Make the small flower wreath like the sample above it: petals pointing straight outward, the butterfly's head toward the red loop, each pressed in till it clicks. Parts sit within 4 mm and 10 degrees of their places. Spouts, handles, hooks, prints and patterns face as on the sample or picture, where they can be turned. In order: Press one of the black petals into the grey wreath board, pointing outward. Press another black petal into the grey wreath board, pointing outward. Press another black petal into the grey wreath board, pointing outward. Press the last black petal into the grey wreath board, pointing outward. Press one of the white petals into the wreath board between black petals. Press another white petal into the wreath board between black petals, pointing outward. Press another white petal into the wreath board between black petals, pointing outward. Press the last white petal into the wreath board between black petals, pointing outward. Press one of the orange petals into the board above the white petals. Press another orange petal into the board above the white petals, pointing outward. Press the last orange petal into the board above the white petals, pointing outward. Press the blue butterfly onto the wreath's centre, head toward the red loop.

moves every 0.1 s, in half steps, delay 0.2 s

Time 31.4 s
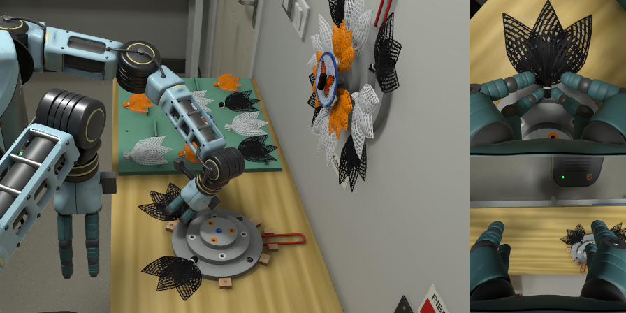C538 R456658391500600500485500599112t519434631i519566631m481566631r481434631e426627325 L493725476465590526559499581027t519522609i519478609m481488630r481512630e461651513

Lm500493498r500507498
Lm500493498r500507498
L496500501m500489500r500510500
Lm500490502r500511502
Lm500493503r500508503
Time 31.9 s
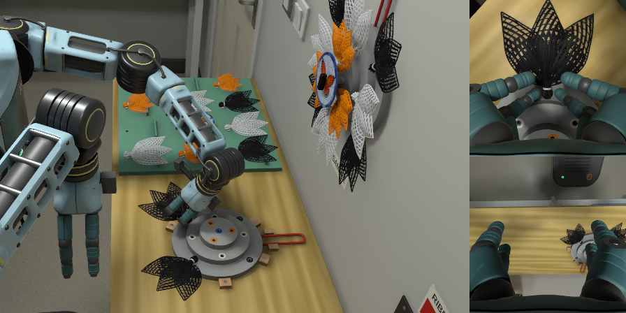C538 R456658391500600500485500599112t519434631i519566631m481566631r481434631e426627325 L493726476465590526559499581027t519522609i519478609m481480628r481519628e461652513

hold
hold
hold
L499478501
L498454507500502500500
L499422528500512500500
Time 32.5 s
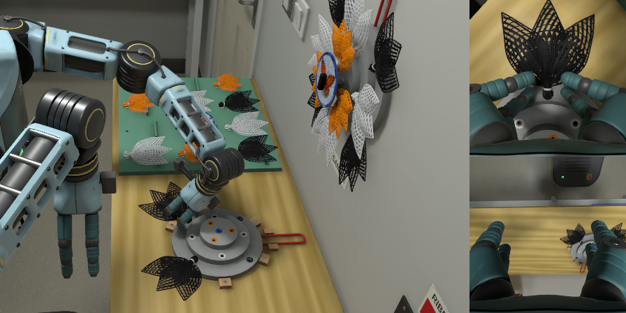C538 R456658391500600500485500599112t519434631i519566631m481566631r481434631e426627325 L493725476465590526559499581027t519522609i519478609m481473631r481527631e461651514

L500402559501524501500
L504410602503540503500
L508432636504554504500
L511460660505564506500
L515480671505570506500
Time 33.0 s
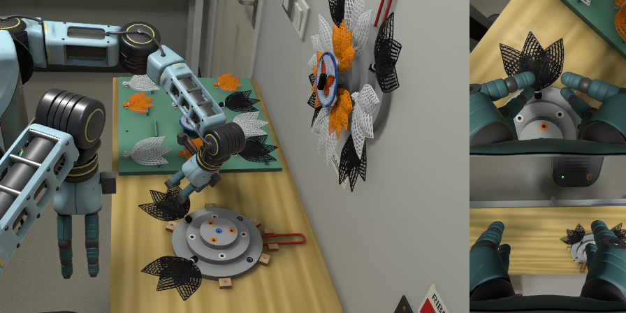C538 R456658391500600500485500599112t519434631i519566631m481566631r481434631e426627325 L494710489470590532572499569027t519522609i519478609m481473631r481527631e460642525

L519492675507574505500
L523496677507576505500
L526498677508578503500
L529498677508582503500
L531498677508584500500
